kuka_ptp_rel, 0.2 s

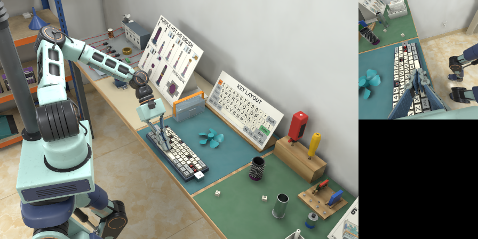R joints -99 76 -62 116 34 46 -89, 374 136 833, 24 -65 -72, -93 -36 1, 2. Torso joints 367. Base. Camera 198 -864 1838, 17 74 -65, 97 -22 0

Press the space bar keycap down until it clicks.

PTP_REL {A1 0.03, A2 0.19, A3 0.05, A4 -0.09, A5 0.19, A6 0.01, A7 -0.06}
GRIP(3.2)
